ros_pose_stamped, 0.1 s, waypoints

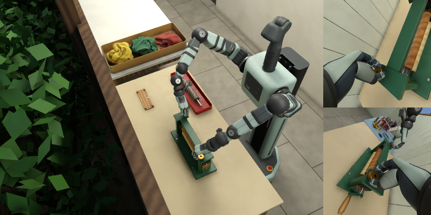R 513 -102 209, 0 1 -100, 14 99 0, 22, tips 12 26 104, 18 62 105, 3 61 105, -11 56 102. L 564 192 207, -1 0 -100, -90 44 1, 15, tips 14 -24 103, 17 -48 104, 3 -56 105, -11 -51 102. Base. Camera 914 784 1487, -18 -60 -78, -92 39 -9
right_pose: {position: {x: 0.5126, y: -0.1024, z: 0.2094}, orientation: {x: -0.069, y: -0.998, z: -0.003, w: 0.001}}
right_gripper: {position: 0.0222}
right_thumb: {thumb_x: 0.0124, thumb_y: 0.0264, thumb_z: 0.1038}
right_index: {index_x: 0.0176, index_y: 0.0619, index_z: 0.1054}
right_middle: {middle_x: 0.0027, middle_y: 0.0606, middle_z: 0.1052}
right_ring: {ring_x: -0.0109, ring_y: 0.0560, ring_z: 0.1025}
left_pose: {position: {x: 0.5638, y: 0.1922, z: 0.2070}, orientation: {x: 0.531, y: -0.847, z: -0.003, w: 0.003}}
left_gripper: {position: 0.0151}
left_thumb: {thumb_x: 0.0141, thumb_y: -0.0244, thumb_z: 0.1032}
left_index: {index_x: 0.0171, index_y: -0.0482, index_z: 0.1038}
left_middle: {middle_x: 0.0025, middle_y: -0.0560, middle_z: 0.1051}
left_ring: {ring_x: -0.0112, ring_y: -0.0506, ring_z: 0.1024}
base: {forward: 0.0000, left: 0.0000, turn_left: 0.000}

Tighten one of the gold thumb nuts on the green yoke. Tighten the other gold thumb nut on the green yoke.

right_pose: {position: {x: 0.5122, y: -0.1022, z: 0.2092}, orientation: {x: -0.146, y: -0.989, z: 0.001, w: 0.000}}
right_gripper: {position: 0.0077}
right_thumb: {thumb_x: 0.0174, thumb_y: 0.0566, thumb_z: 0.0887}
right_index: {index_x: 0.0166, index_y: 0.0390, index_z: 0.0984}
right_middle: {middle_x: 0.0037, middle_y: 0.0493, middle_z: 0.1015}
right_ring: {ring_x: -0.0109, ring_y: 0.0559, ring_z: 0.1025}
left_pose: {position: {x: 0.5660, y: 0.1991, z: 0.2080}, orientation: {x: 0.534, y: -0.845, z: -0.005, w: -0.001}}
left_gripper: {position: 0.0014}
left_thumb: {thumb_x: 0.0080, thumb_y: -0.0502, thumb_z: 0.0911}
left_index: {index_x: 0.0168, index_y: -0.0367, index_z: 0.0988}
left_middle: {middle_x: 0.0037, middle_y: -0.0416, middle_z: 0.0985}
left_ring: {ring_x: -0.0099, ring_y: -0.0434, ring_z: 0.0996}
base: {forward: 0.0005, left: -0.0001, turn_left: 0.000}
